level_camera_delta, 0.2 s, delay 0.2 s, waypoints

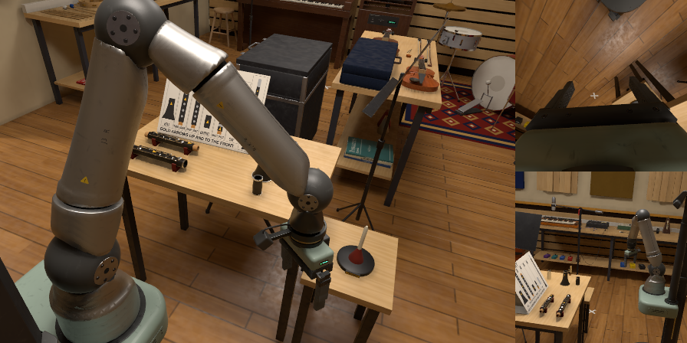R 126 582 443, 7 99 -7, -46 10 88, 104. Base. Camera 1467, 4 58 81, 100 -6 0

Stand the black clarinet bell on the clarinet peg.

R471493604489442516493 B500500500
